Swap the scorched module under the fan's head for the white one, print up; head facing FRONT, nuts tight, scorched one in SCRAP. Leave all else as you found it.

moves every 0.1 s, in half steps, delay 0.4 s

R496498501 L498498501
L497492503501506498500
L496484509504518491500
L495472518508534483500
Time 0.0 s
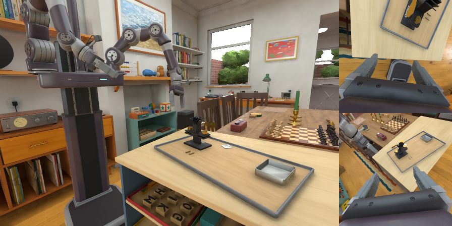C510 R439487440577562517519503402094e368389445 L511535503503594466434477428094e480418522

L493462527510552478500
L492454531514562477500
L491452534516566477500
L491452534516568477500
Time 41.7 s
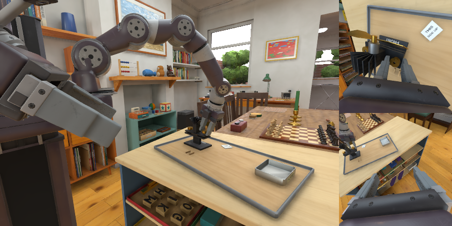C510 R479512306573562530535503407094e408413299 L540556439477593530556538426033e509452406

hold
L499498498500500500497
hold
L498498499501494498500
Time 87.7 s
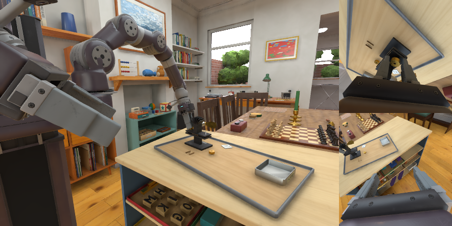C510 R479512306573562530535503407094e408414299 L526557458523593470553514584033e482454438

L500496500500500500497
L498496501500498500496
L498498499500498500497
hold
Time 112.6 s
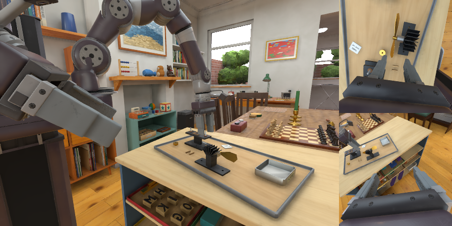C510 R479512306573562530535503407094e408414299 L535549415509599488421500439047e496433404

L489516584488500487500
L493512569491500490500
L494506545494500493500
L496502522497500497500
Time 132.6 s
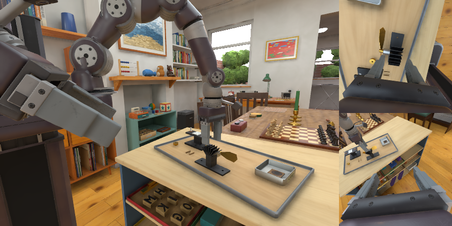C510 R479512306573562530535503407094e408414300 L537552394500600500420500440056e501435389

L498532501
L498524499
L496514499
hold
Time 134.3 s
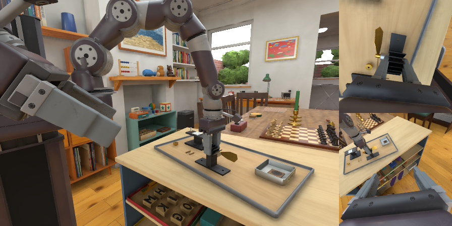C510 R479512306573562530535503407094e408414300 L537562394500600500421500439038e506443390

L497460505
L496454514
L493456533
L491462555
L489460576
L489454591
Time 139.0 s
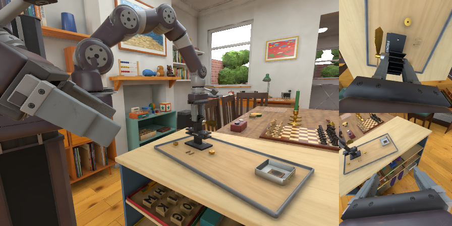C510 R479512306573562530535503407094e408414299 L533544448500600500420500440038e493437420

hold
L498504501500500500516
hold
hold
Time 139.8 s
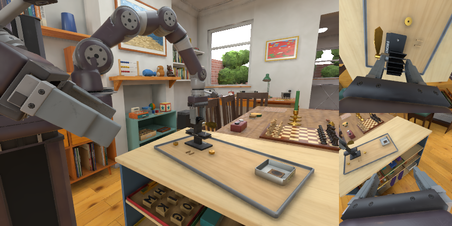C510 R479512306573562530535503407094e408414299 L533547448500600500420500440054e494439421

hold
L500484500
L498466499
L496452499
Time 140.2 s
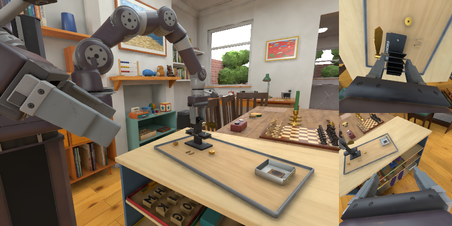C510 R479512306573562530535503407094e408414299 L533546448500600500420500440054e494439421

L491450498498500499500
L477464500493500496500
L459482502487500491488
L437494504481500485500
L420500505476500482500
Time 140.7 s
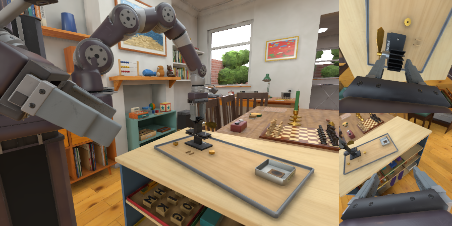C510 R479512306573562530535503407094e408414299 L533541448500600500420500440054e492435420

L418516505476500482500
L428536504478500483500
L444566502482500489500
L458588500487500491500
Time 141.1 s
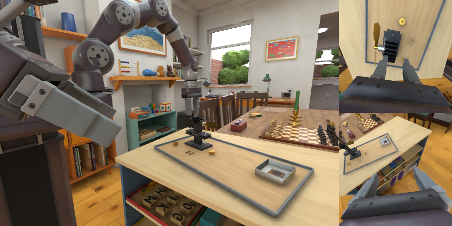C510 R479512306573562530535503407094e408414299 L525536449507599491420500440042e484429422

L471596500492500494500
L477592500494500495500
L483570499497500497500
L489542499499500498500
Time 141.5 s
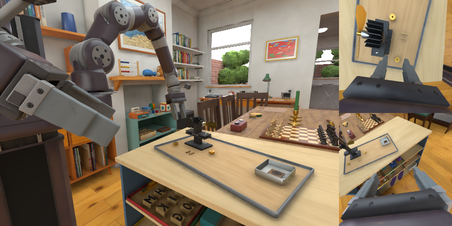C510 R478511306573562530535503407094e408414299 L510544450519595476420500440042e476433432

L496518499
L499504498500500500500
L499498498
hold
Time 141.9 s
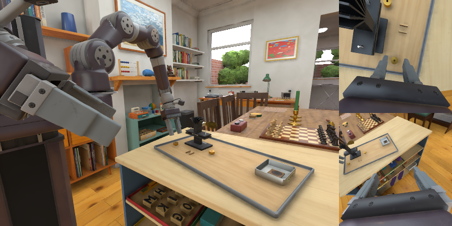C510 R479511306573562530535503407094e408414299 L505563450522593470420500440042e475448440

hold
L499508498
L502520499
L502530499
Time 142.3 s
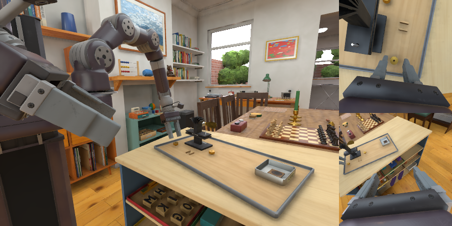C510 R479512306573562530535503407094e408414299 L505566450523593470420500440042e475450441

L502530499
L500526500
L499520498
hold
hold
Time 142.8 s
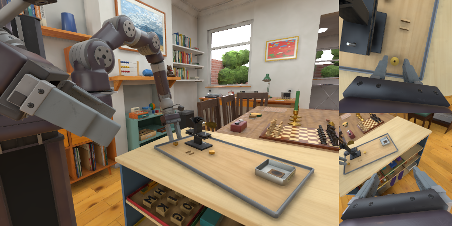C510 R478511306573562530535503407094e408414299 L505570450522593470420500440042e476454442

L498498499
L498498499500500500495
hold
L500498500500500500495
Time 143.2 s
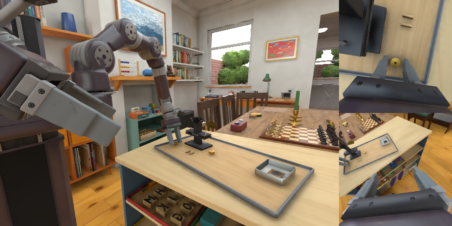C510 R478511306573562530535503407094e408414299 L505574450523593470420500440042e477458443

hold
L499498498500500500495
hold
L499498498500500500495
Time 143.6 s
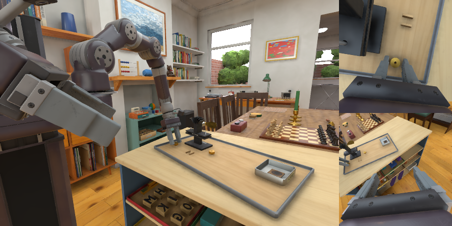C510 R478511306573562530535503407094e408414299 L505574450522593470420500440037e477458443

hold
L498498499502500499495
hold
hold
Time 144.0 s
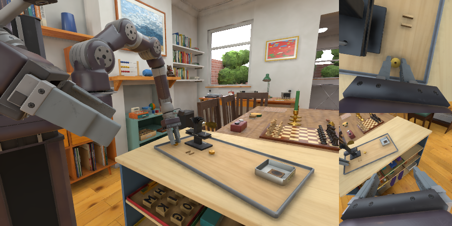C510 R479511306573562530535503407094e408414299 L505574450522593470420500440027e477458443

hold
L500486500
L500472500
L502450501
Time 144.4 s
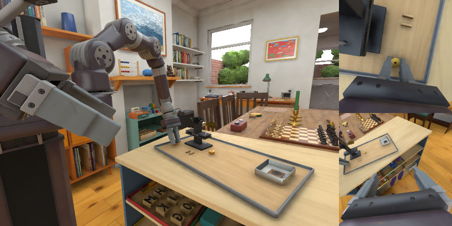C510 R479512306573562530535503407094e408414299 L505574450523593470420500440024e477458443

L507432502
L513424509
L518430513
L530444518
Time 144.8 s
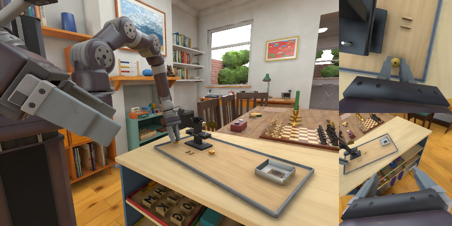C510 R479512306573562530535503407094e408414299 L505571450523593471420500440024e477455442

L541460528
L554478536
L559490539
L546496530499500498500
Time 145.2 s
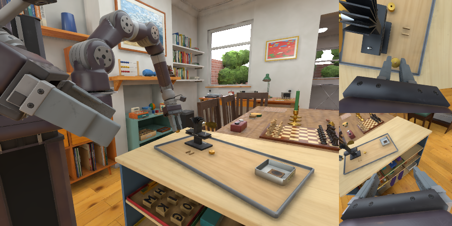C510 R478512306573562530535503407094e408414299 L509556453523593471420500439024e475444439

L529498521
L513498509
hold
hold
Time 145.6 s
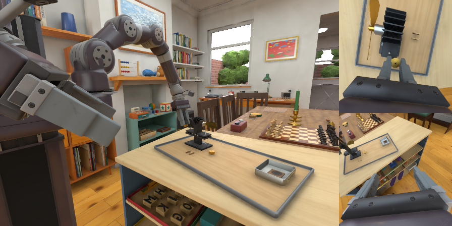C510 R479511306573562530535503407094e408414299 L520552460522593470420499440024e480446440

hold
hold
hold
hold
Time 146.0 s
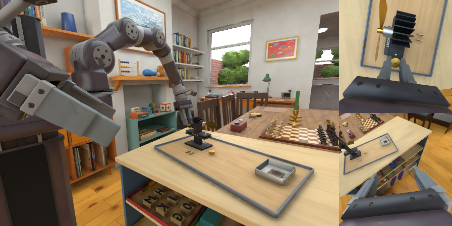C510 R478512306573562530535503407094e408414299 L523552462523593470420500440024e481449441

L505498490
L511498482
L515500479
L513500480
L507500488
L501500496
L499502498
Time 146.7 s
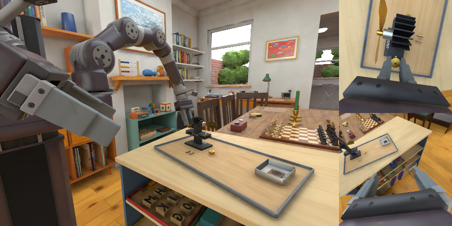C510 R478511306573562530535503407094e408414299 L524552461523593470420500440024e482448440

L499504498
L499504498
L498504499
hold
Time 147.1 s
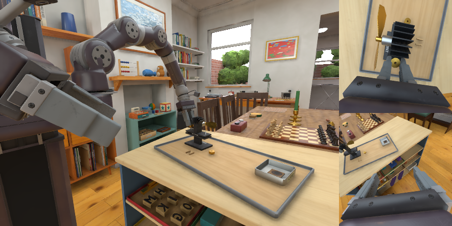C510 R479512306573562530535503407094e408414299 L526553458523593470420500440024e484448438

hold
hold
L499500498500500500508
L499504498
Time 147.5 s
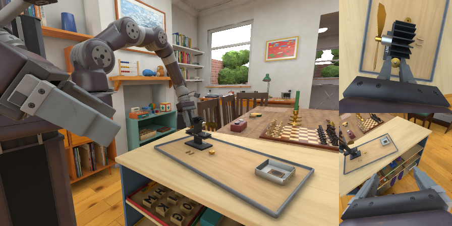C510 R479512306573562530535503407094e408414299 L526554458523593470420500440024e484449439

L498506499
L498506501
hold
L498504501503506497500
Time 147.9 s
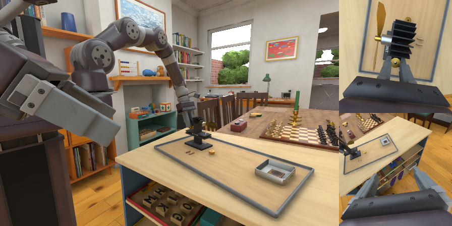C510 R479512306573562530535503407094e408414299 L526554458523593470420500440024e484450439

L498504501511542486500
L500504500519582474508
L500502500526602467500
L500500500527604465508
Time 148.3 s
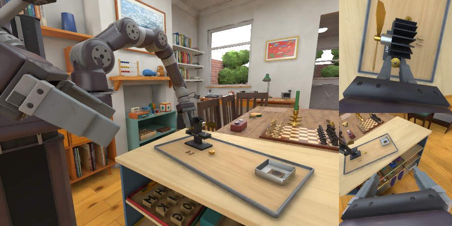C510 R478512306573562530535503407094e408414299 L526555458523593470420500440024e484451439

L500498500527606463508
L499496498525606464508
L499496498525606466500
L499496498525606466500
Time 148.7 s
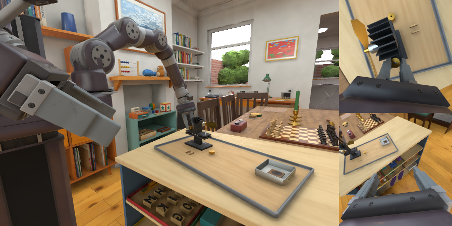C510 R479512306573562530535503407094e408414299 L526556458522593470402522495026e484452439

L499496498525604466500
L498496499525604466500
L498496499525604466500
L499496498525606466500
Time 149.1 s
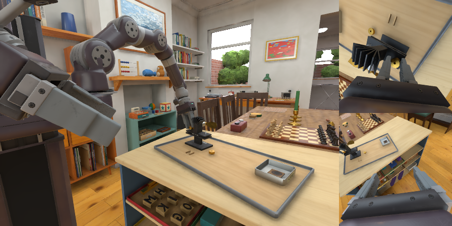C510 R479511306573562530535503407094e408414299 L526556458522593470437537568027e483452438

L499496498525604466500
L499496498523600466500
L497498497519580474500
L498498499513556482500
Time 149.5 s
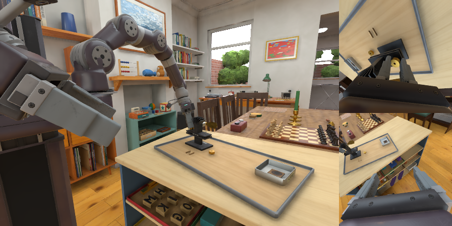C510 R479511306573562530535503407094e408414299 L526556458523593470512528595027e483453438

L498498499509534489500
L498498499505518494510
L499498498501506498508
hold
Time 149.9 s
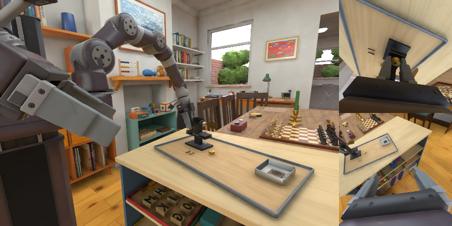C510 R479512306573562530535503407094e408414299 L526556458523593470572505570025e482454437

hold
L498498499
hold
hold
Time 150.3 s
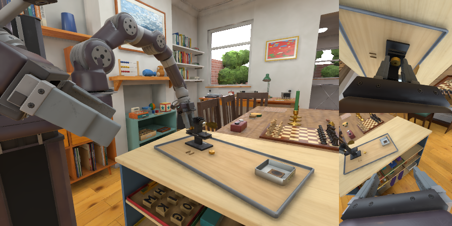C510 R478512306573562530535503407094e408414299 L526556458523593470580500560033e482454437

L499500498
L501502498499494502500
L501502498489460514500
L499500498483424526500
L498498499478406531500
L498498499476400532500
L498498501476402532500
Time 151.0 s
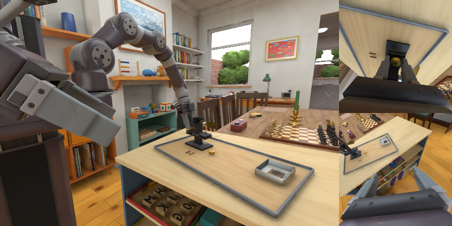C510 R478512306573562530535503407094e408414299 L526556458522593470579501562033e482454437

L498498499476402532500
L499498498478402531500
L499498498478404531500
L499498498477402534500
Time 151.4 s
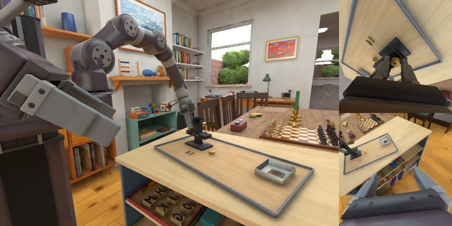C510 R479512306573562530535503407094e408414299 L526556458522593470524525594033e483454437

L498498499476402532500
L498498499476400532500
L498496501476400532500
L499498498476402532500
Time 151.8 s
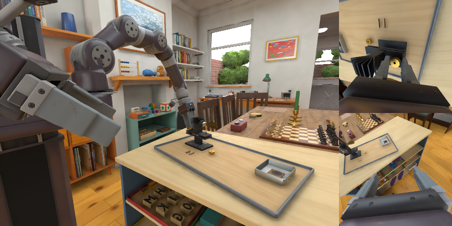C510 R479512306573562530535503407094e408414299 L526556458523593470451537579033e483453438

L499498498478404531500
L499498498477402534500
L500496500478408531500
L498498499487440518500
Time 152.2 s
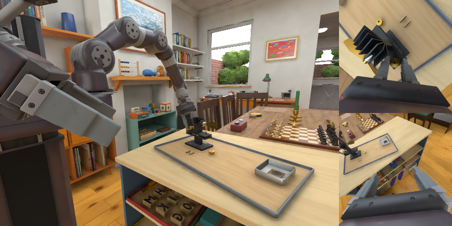C510 R479512306573562530535503407094e408414299 L526556458522593470405528516033e484452439

hold
hold
L499498498500500500497
L500498500500500500496
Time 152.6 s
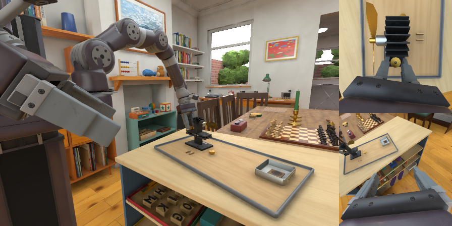C510 R479512306573562530535503407094e408414299 L526556458522593469415503448033e485452439

hold
L498498499500500500497
hold
L498498499500500500497
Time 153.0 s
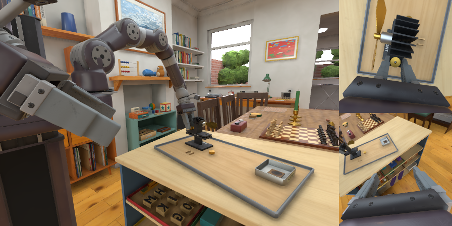C510 R478512306573562530535503407094e408414299 L526556458522593470420500439030e484451439

hold
hold
L499498498501508498500
L499498498511544486500
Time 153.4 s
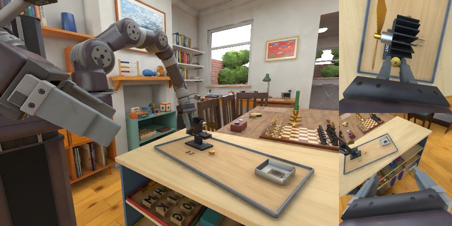C510 R479512306573562530535503407094e408414299 L526556458522593470421499439026e484451439

L499498498519582474500
L499498498523600466500
L499496498525604464496
L499496498525604464508
L499498498525604464500
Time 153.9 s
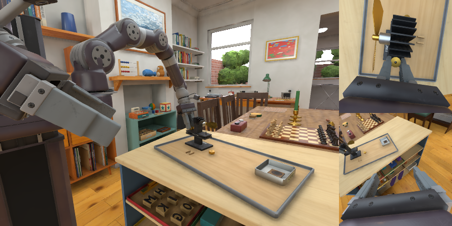C510 R478511306573562530535503407094e408414299 L526556458522593470413504451025e484452439

L499498498525606464500
L499498498525606466508
L499498498525606466500
L499498498525604466500
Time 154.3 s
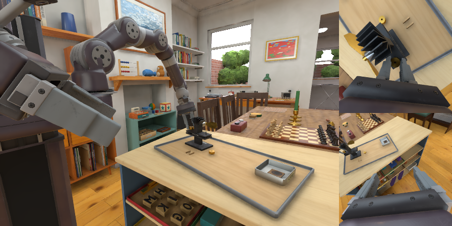C510 R478512306573562530535503407094e408414299 L526556458522593470408530525026e484452438

L498498499525604466500
L498498499525604466500
L498498499525604466500
L499496498523602466500
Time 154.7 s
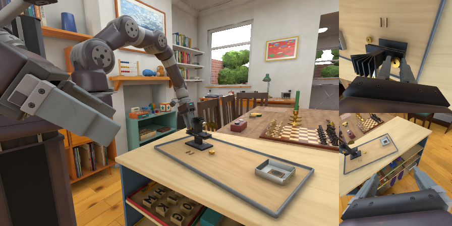C510 R479512306573562530535503407094e408414299 L526556458522593470462537585027e483453438

L499498498519580474500
L499498498513556482500
L498498499509532489500
L498498499505516494510
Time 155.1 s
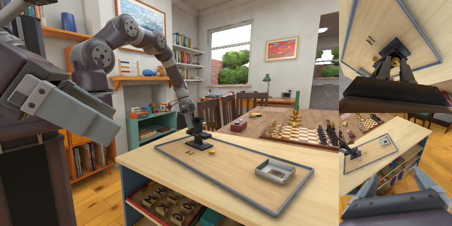C510 R479512306573562530535503407094e408414299 L526557458522593470541519589026e483454437

L498498499501508498508
hold
L500498500
hold
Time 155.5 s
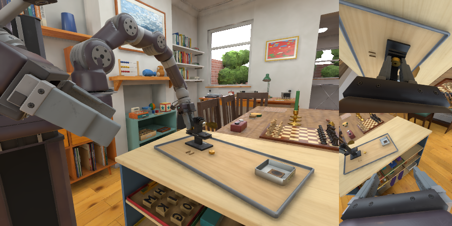C510 R479512306573562530535503407094e408414299 L526556458522593470578502563025e483454437

hold
hold
hold
hold
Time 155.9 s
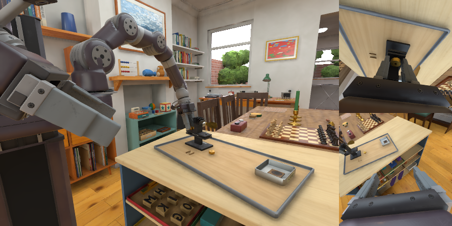C510 R478512306573562530535503407094e408414299 L526557458522593470580501560033e483455437

L498496499491458513500
L498498499481418526500
L498498501478402531500
L498500499476402532500
L500498500476402532500
L498498499476402532500
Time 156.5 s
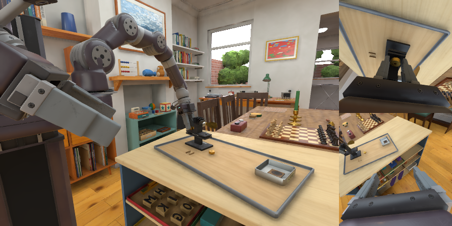C510 R479512306573562530535503407094e408414299 L526556458522593470573505569033e483454437

L498496499478402533500
L498498499477402534500
L499498498476402532500
L499498498476402532500
